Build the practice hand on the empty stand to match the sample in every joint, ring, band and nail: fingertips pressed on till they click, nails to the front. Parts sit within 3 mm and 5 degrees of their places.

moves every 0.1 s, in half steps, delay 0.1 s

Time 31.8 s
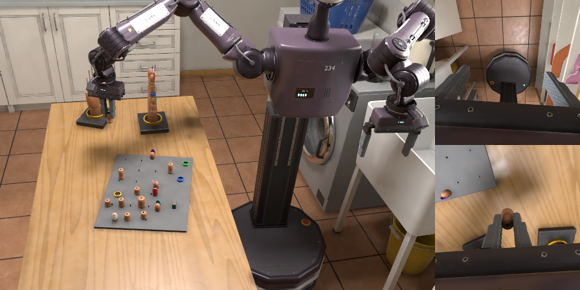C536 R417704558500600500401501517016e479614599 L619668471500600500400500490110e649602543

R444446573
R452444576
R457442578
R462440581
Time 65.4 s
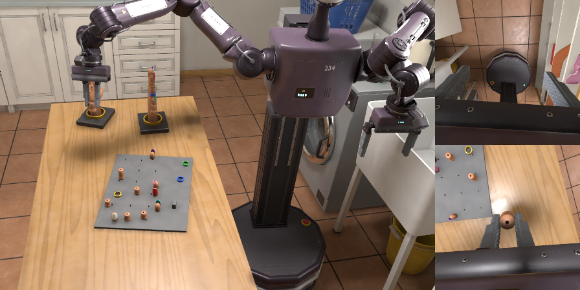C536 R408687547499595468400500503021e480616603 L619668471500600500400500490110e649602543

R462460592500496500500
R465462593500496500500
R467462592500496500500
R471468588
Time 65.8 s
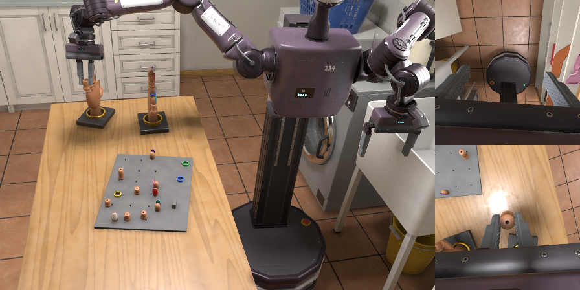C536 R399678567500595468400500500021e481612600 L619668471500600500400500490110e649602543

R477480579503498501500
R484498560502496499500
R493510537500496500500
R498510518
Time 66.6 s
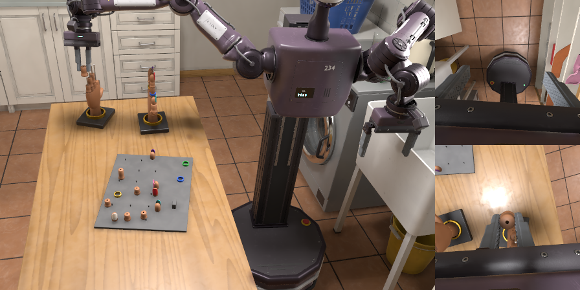C536 R394676583501595469400500497021e479615597 L619668471500600500400500490110e649602543

B500500489
B500501472
B500502456
B500502447
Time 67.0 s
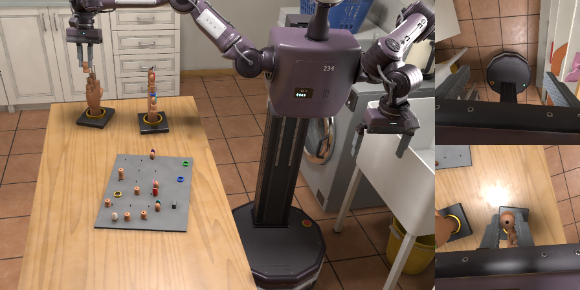C536 R394676594499595469400500503021e478615601 L611668469500600500400500496110e646602541

B501502449
B501502459
B500501476
hold
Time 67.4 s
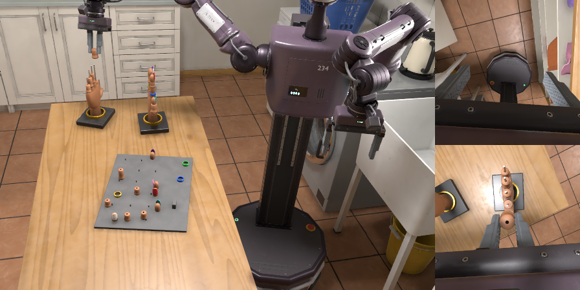C536 R395677622495595469401500517021e480615618 L593668468500600500400500510110e637602533

hold
hold
hold
hold
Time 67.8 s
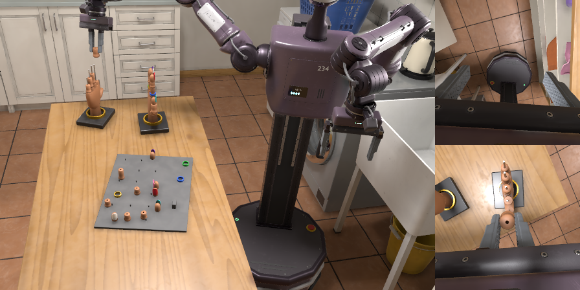C536 R395676622495595470401500517021e481615619 L593668468500600500401500510110e636602533

R503520503
R503542501
R503558501
R501566504
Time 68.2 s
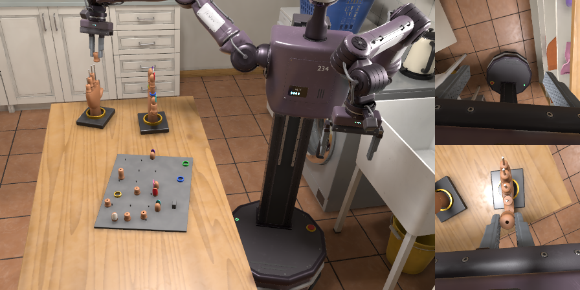C536 R395683622495595469401500517021e480616621 L593668468500600500401500510110e636602533

R501556504
R501536502
R503516501
R504504500500502500500
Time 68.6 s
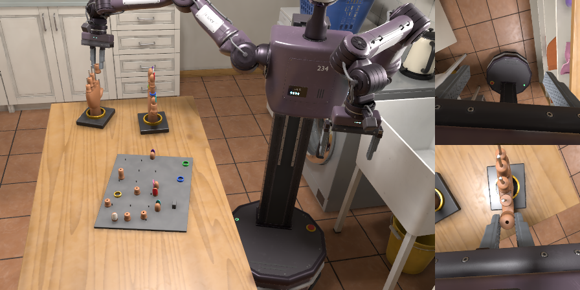C536 R394694623495595469401500517021e479621626 L593668468500600500401500510110e636602533

hold
hold
R501510504501500502500
R501522502
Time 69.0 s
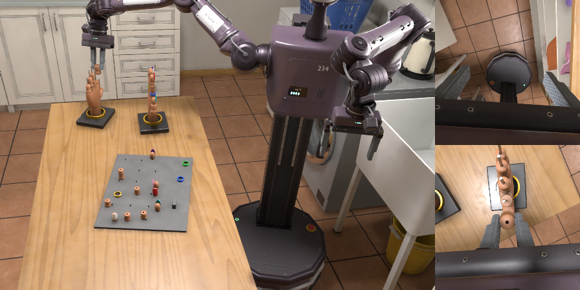C536 R395694622495595470402500518021e479621626 L593668468500600500401500510110e636602533

R503522501
R503518501
R503512501
R504508500
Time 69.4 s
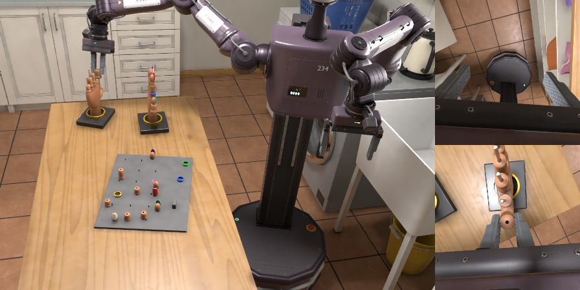C536 R394699622494595470402500518021e479623628 L593668468500600500401500510110e636602533

R503506501
R503506503
hold
hold
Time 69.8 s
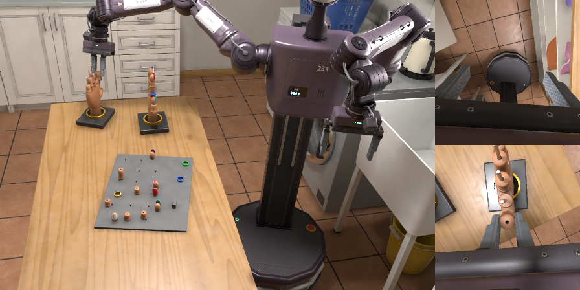C536 R395701622494595470402500518021e479624628 L593668468500600500401500510110e636602533

hold
R503514501
R503532501
R501540502
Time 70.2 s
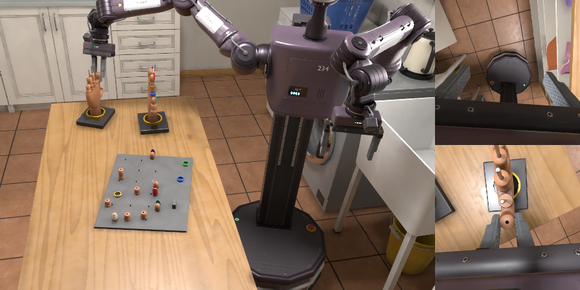C536 R395705622494595470402500518021e479626630 L593668468500600500401500510110e636602533

R501538504
R503526501
R504512500
hold
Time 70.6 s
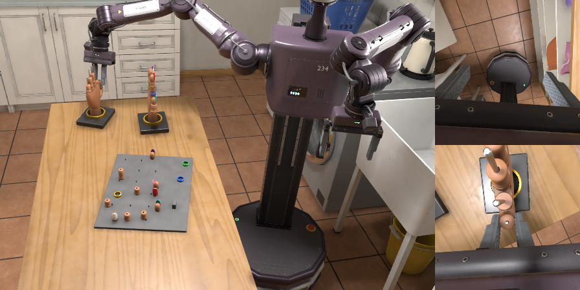C536 R394711622494595470402500518021e478628631 L593668468500600500401500510110e636602533

R503500503
hold
hold
R503498501500500500513
hold
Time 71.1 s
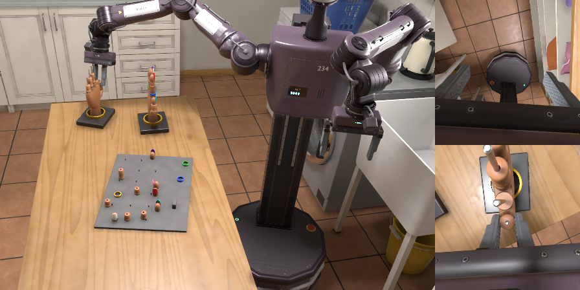C536 R395711622494595470402500518021e478629631 L593668468500600500401500510110e636602533

hold
hold
hold
hold
R503494501
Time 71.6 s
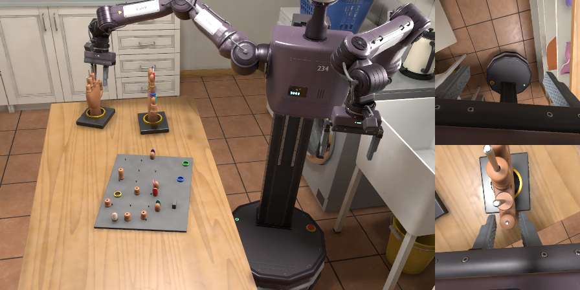C536 R395711622494595470402500518034e478629631 L593668468500600500401500510110e636602533

R503474501
R503448503
R503420503
R503400501
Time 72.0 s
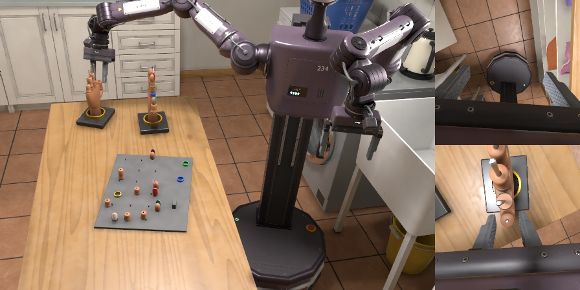C536 R395706622494595470402500518034e479626630 L593668468500600500401500510110e636602533

R502394499
R504396494
R505408473502500499500
R506428448504500499500
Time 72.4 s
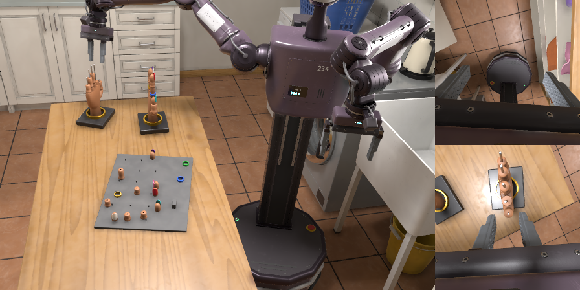C536 R395683622494595470402499518034e480617622 L593668468500600500401500510110e636602533

R511466423504500499500
R516502406504498499500
R521524402506498500500
R521534404506500500495
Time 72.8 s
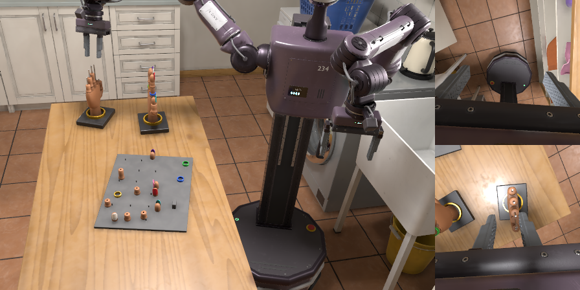C536 R396675605495596473402500517034e482611616 L593668468500600500401500510110e636602533

R524538405506500498500
R526538406506500498500e490506491
R529538408506500500500e489506487
R533538408508500499500
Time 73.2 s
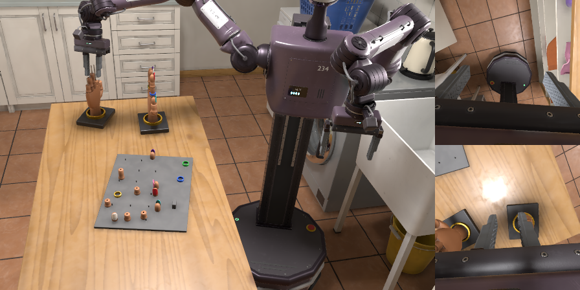C536 R401684584496598479402500517029e482611616 L593668468500600500401500510110e637602533

R536540409508500499500
R537542413506500500500
R538544415508500499500
R541546416507500497500
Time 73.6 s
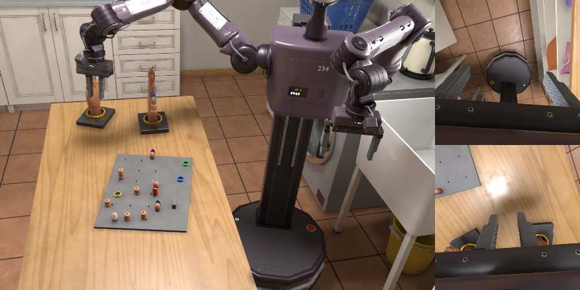C536 R408693563497599485402499518029e478614612 L593668468500600500401500510110e637602533

R543548417507500497500
R546548418506500500500
R547548422506500500500
R550548423506500500500e480520441
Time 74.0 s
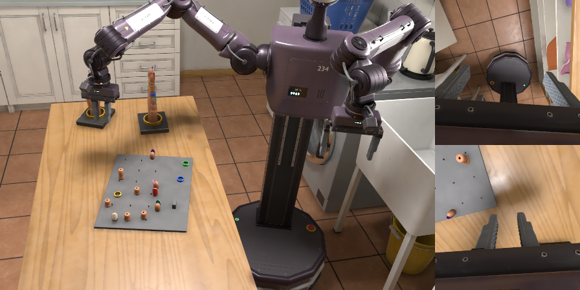C536 R416704544498600491402500518029e472618602 L593668468500600500401500510110e637602533

R550550423506500500500e484520435
R551550427504500499500
R550552434504500499500
R543552445504500499500
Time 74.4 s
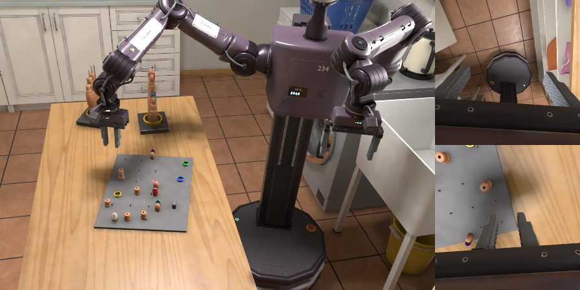C536 R427716526499600497402499518029e468623590 L593668468500600500401500510110e637602533

R530544465504500499500
R518532485
R509516496500498500500
hold
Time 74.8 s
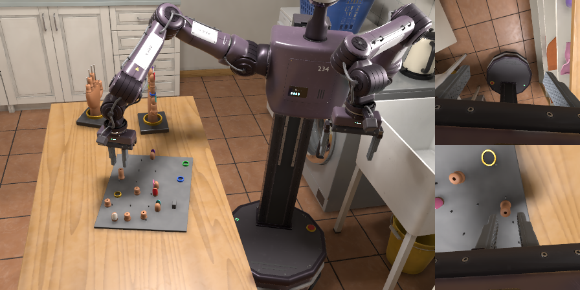C536 R433726517500600500402500518029e467627580 L593668468500600500401500510110e637602533

hold
hold
R502508499
R501522497500502500500
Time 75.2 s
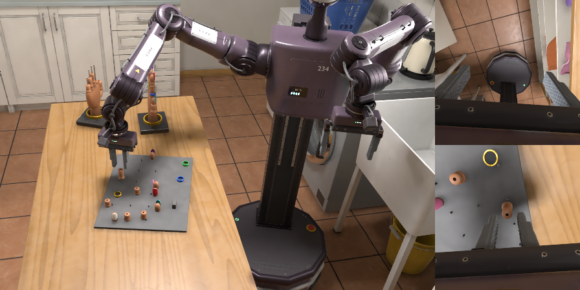C536 R434727517500600500401500517029e467628580 L593668468500600500401500510110e637602533

R502526499
R503522501
R503516503
R503508503
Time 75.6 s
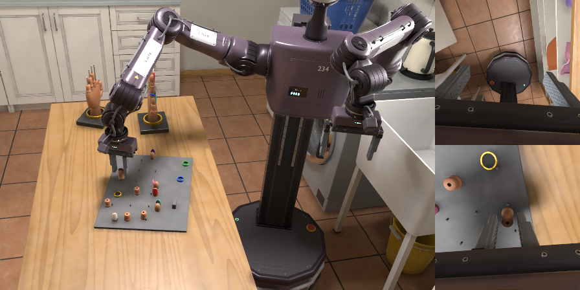C536 R434732516500600500402500518029e466630578 L593668468500600500401500510110e637602533

R501502504
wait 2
R503498503500500500472
hold
L503500503
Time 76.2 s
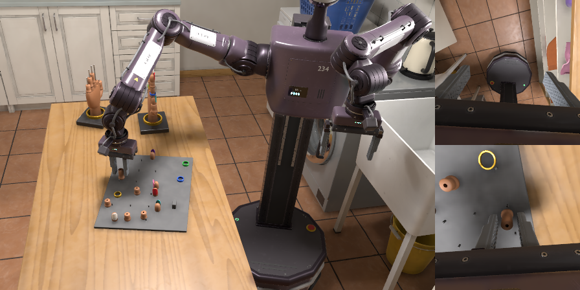C536 R434734516500600500402500518029e466631578 L593668468500600500401500510110e637602533

hold
hold
hold
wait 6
R501474508
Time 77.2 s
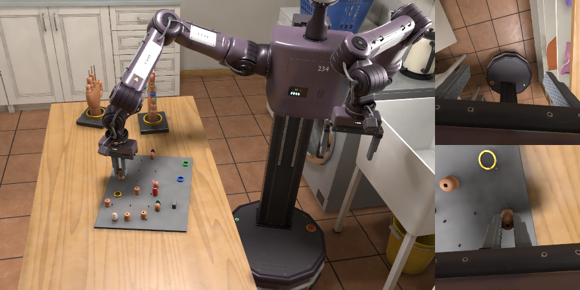C536 R434734516500600500402500518016e466631578 L593668468500600500401500510110e637602533

R498450516
R487434539
R478430566e511466547
R472432579500500500500
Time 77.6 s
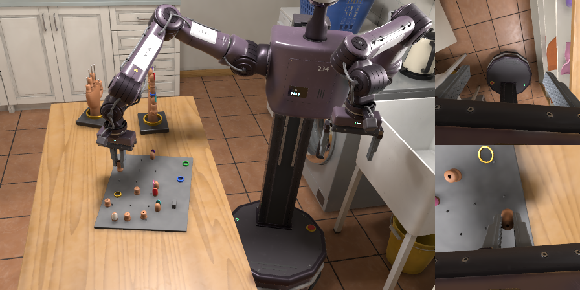C536 R432725520500600500402500518016e466627583 L593668468500600500401500510110e637602533

R468438585
R467442587
R469442587
R469442587
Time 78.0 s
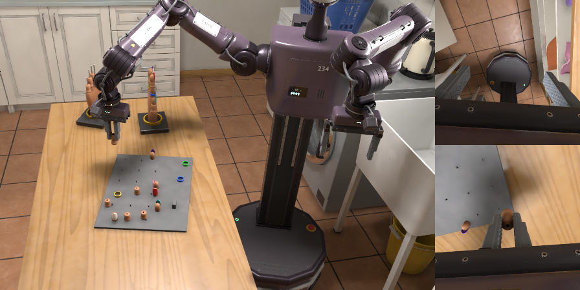C536 R425711538500600499402500518016e470620597 L593668468500600500401500510110e637602533

R467442587
R468444589
R468444589e526470512
R465446588
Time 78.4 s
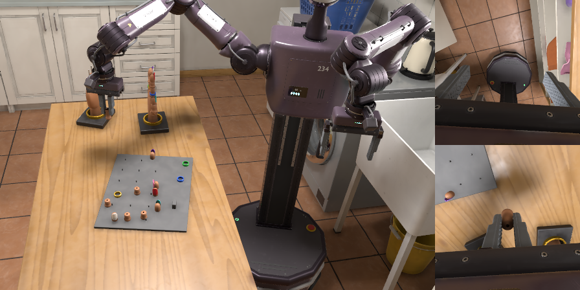C536 R417699557500600500402500518016e476614605 L593668468500600500401500510110e637602533

R465448588
R466450590
R467452592
R465452593
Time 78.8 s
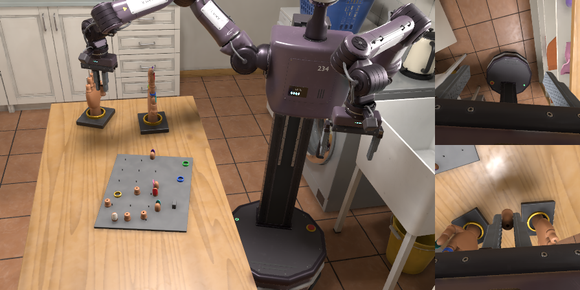C536 R409688577500600500402500518016e481608607 L593668468500600500401500510110e637602533

R464452591
R466454590
R466458590
R467464587
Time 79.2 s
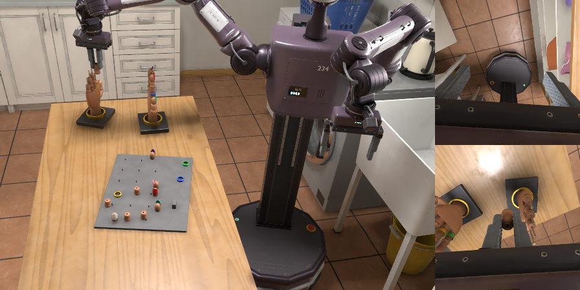C536 R401678597500600500402500518016e481607603 L593668468500600500401500510110e637602533

R469472580
R478490560
R490506536
R498508518
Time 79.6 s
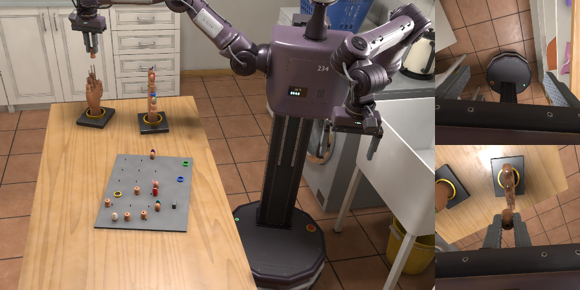C536 R394672614500600500402500518016e476612599 L593668468500600500401500510110e637602533

hold
hold
hold
hold
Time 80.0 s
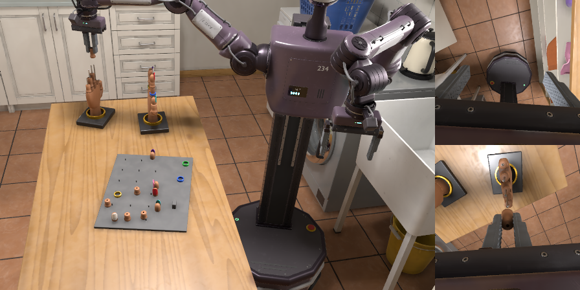C536 R394673616500600500402500518016e475613600 L593668468500600500401500510110e637602533

hold
R503500503
hold
hold
hold
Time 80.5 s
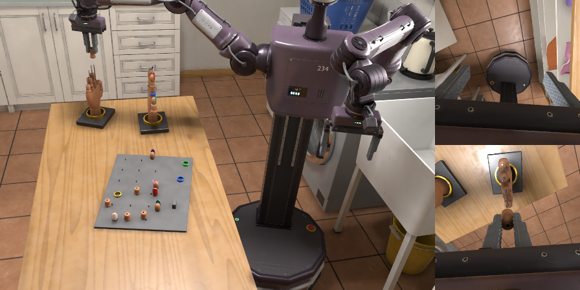C536 R394674616500600500402500518016e475613600 L593668468500600500401500510110e637602533

R503512501
R502526499
R504526500
R505520502
